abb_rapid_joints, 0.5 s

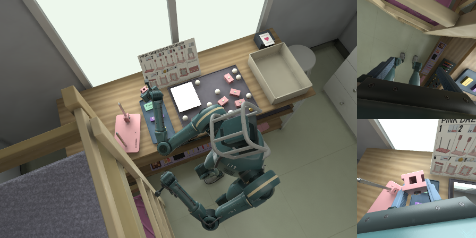R joints 60 2 73 123 -50 -83 -31, 238 -647 281, 8 -68 -73, -99 -15 3, 43. L joints 65 -2 -62 88 61 -115 77, 411 -66 223, 0 0 -100, 0 -100 0, 110. Torso joints 422. Base. Camera 452 250 1800, -17 -37 -91, -84 53 -6
T_ROB_R: MoveAbsJ [60.0,2.5,73.1,123.3,-49.7,-82.7,-30.9], vmax, fine, tool0;
T_ROB_R: g_MoveTo 43.4;
T_ROB_L: MoveAbsJ [64.7,-2.3,-62.1,88.0,60.8,-115.1,77.3], vmax, fine, tool0;
T_ROB_L: g_MoveTo 110.0;
Set_torso [422.0];
Set_base [0.0,0.0,0.0];

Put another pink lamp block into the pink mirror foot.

T_ROB_R: MoveAbsJ [64.9,-5.4,64.6,122.3,-44.7,-85.8,-33.1], vmax, fine, tool0;
T_ROB_R: g_MoveTo 33.5;
Set_base [-0.1,0.0,0.0];
